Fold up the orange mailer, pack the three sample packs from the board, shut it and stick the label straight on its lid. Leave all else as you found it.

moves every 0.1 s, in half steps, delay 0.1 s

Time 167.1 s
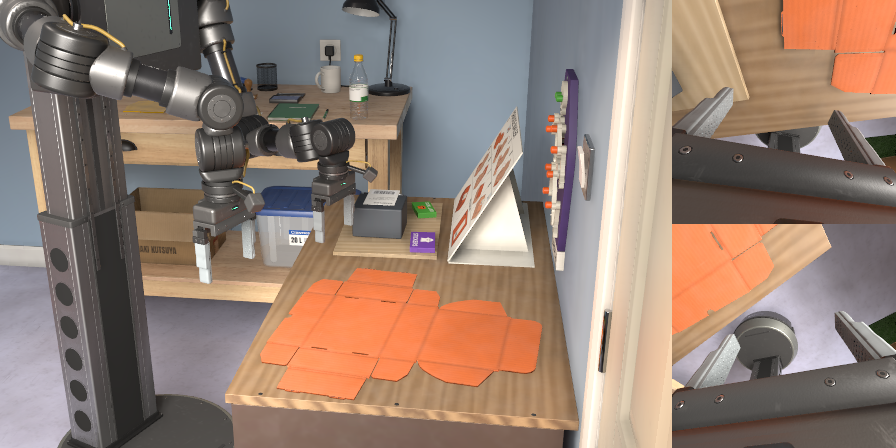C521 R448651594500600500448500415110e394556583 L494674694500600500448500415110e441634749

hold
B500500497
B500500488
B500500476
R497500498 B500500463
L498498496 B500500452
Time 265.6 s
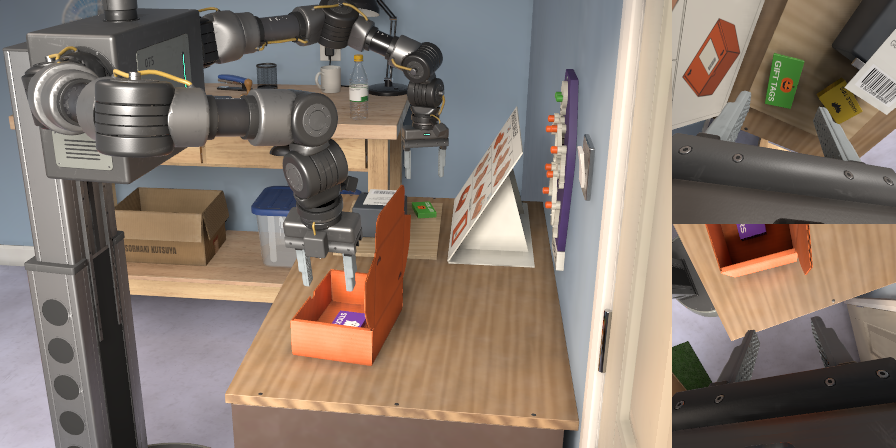C521 R492644561507597525595501470060e431565523 L551668772500600500401500489073e496572782

L501532506
L500562507
L500588507e508564484
L501594506
L501582503
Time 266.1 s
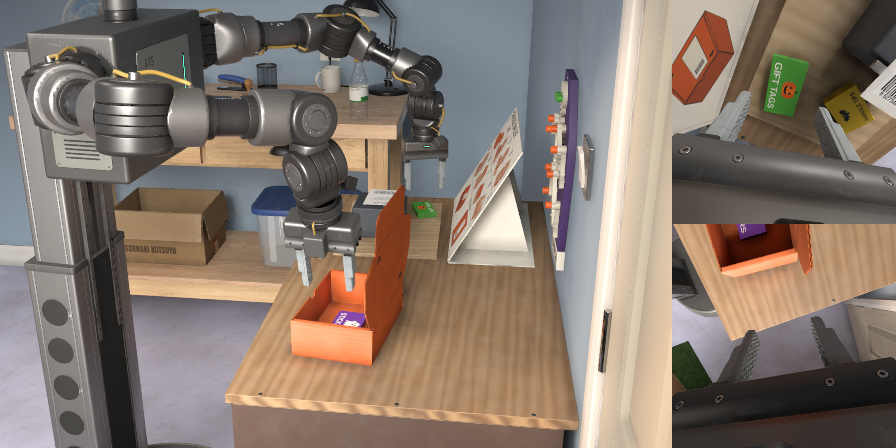C521 R492644561507597525595501470060e431565523 L551681773500600500401500489073e497583778

L499558502
L498528499
L498510499
hold
hold
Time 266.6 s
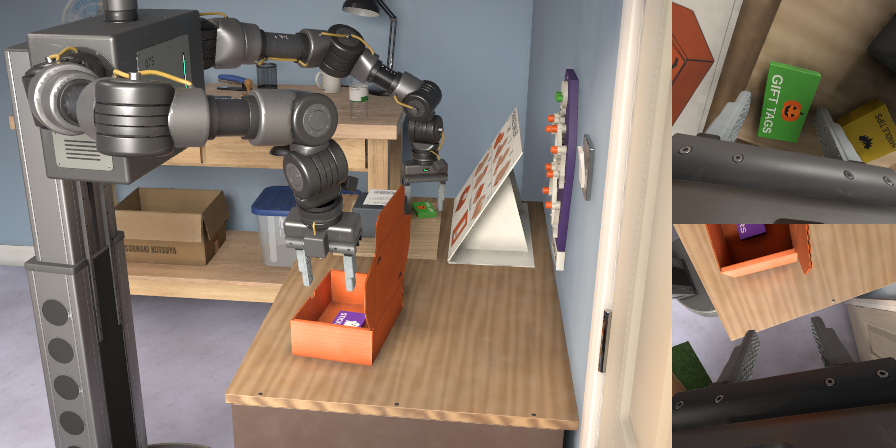C521 R492644561507597525595501470060e431565523 L551692773500600500401500489073e498588776

hold
L500500500500502500496
hold
hold
L500498500500500500496
hold
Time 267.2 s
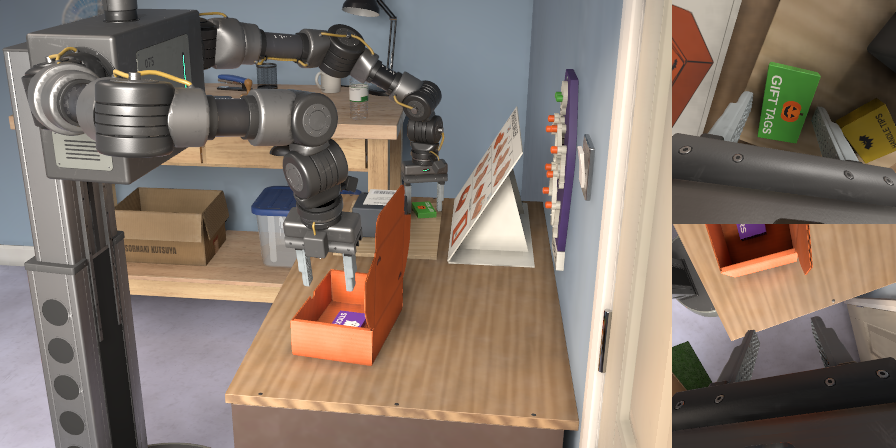C521 R492644562507597525595501470060e431565523 L551692773500600500400500490065e498588776

L500500500500500500496
hold
L499500502500500500496
hold
L500500500500500500496
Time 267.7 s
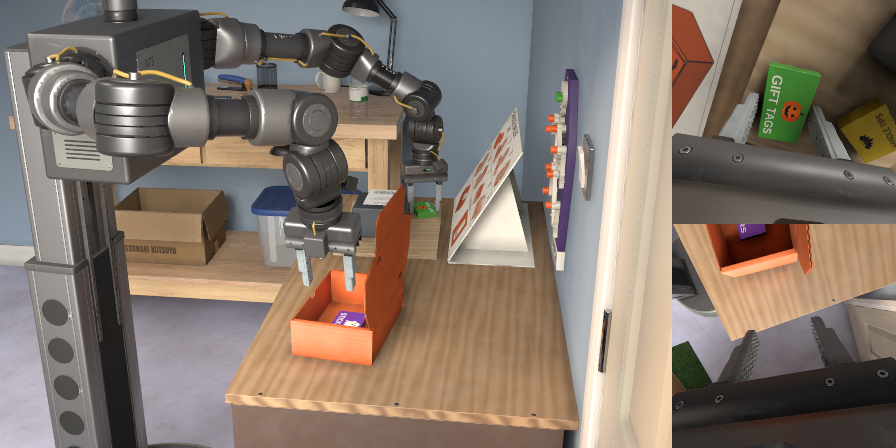C521 R492644562507597525595501470060e431565523 L551692774500600500400500490057e498588776

hold
L498500499500500500496
hold
L500498500500500500496
hold
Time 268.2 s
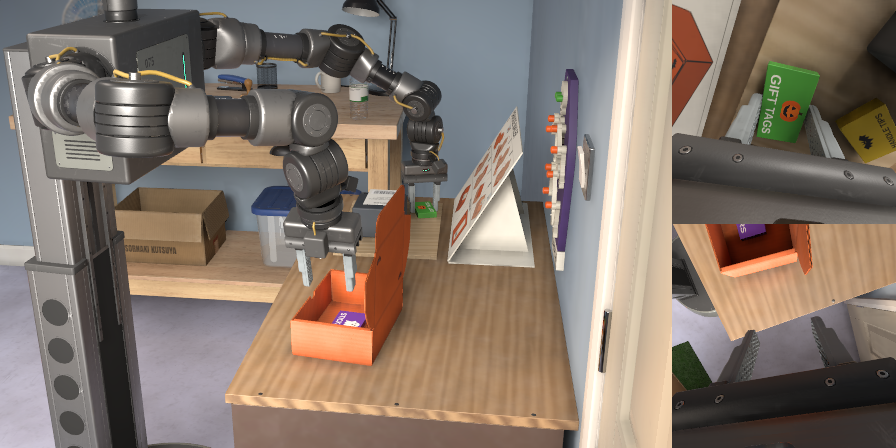C521 R492644562507597525595501470060e431565523 L551692774500600500400500490047e498588776

L500500500500500500496
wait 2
L500482500
L500452500
L499418494
L493394486
